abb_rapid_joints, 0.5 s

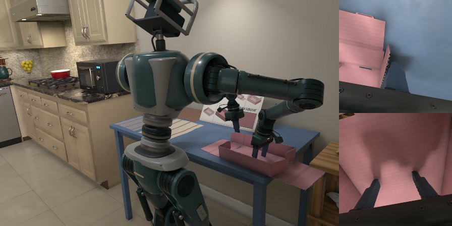R joints 73 59 -110 109 74 -53 -32, 375 -240 816, 1 17 -99, -100 7 0, 69. L joints 73 5 -95 59 87 -67 -41, 515 -36 853, -3 -21 -98, 100 -8 -1, 0. Torso joints 453. Base. Camera -672 -778 1374, 65 70 -28, 72 -69 -7
T_ROB_R: MoveAbsJ [73.0,58.7,-109.7,108.9,74.2,-53.1,-31.6], vmax, fine, tool0;
T_ROB_R: g_MoveTo 69.3;
T_ROB_L: MoveAbsJ [72.8,5.2,-95.4,59.4,87.2,-66.5,-40.8], vmax, fine, tool0;
T_ROB_L: g_MoveTo 0.0;
Set_torso [453.2];
Set_base [0.0,0.0,0.0];

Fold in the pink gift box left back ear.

T_ROB_R: MoveAbsJ [72.1,58.0,-110.0,107.6,74.3,-52.1,-32.1], vmax, fine, tool0;
T_ROB_R: g_MoveTo 69.8;
T_ROB_L: MoveAbsJ [71.7,9.6,-98.7,69.7,84.1,-63.1,-33.6], vmax, fine, tool0;
Set_base [-0.1,0.0,0.0];
